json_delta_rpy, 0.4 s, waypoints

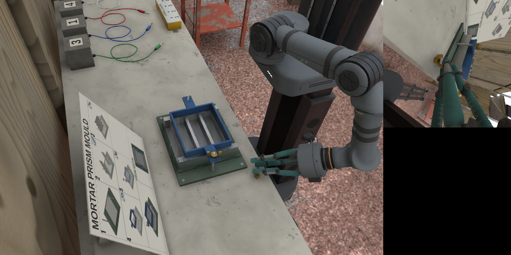R 286 334 35, 73 -47 -50, 68 39 62, 24. Base. Camera 670 805 894, -21 -61 -77, -95 31 1

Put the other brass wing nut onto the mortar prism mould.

{"arm": {"position": {"x": -3.3, "y": 8.2, "z": 22.5}, "rotation": {"roll": 5.8, "pitch": 8.6, "yaw": -5.7}, "grip": 0.34}, "base": {"forward": 0.0, "left": -0.1, "turn_left": 0.0}}
